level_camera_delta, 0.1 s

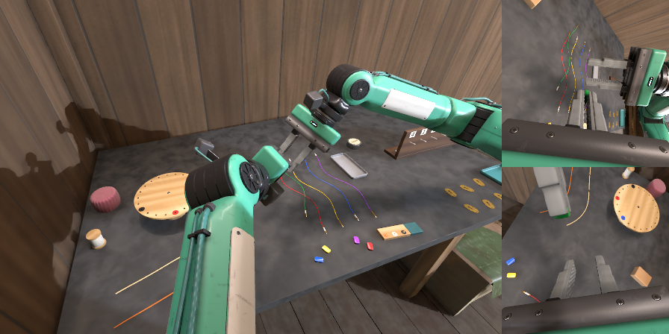R 74 349 469, -59 78 -20, -70 -37 62, 30. L 44 321 392, 40 51 76, 65 -74 16, 5. Camera 540, -1 61 79, 100 2 0

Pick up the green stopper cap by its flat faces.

R512512559508493492500 L508478480517516532495
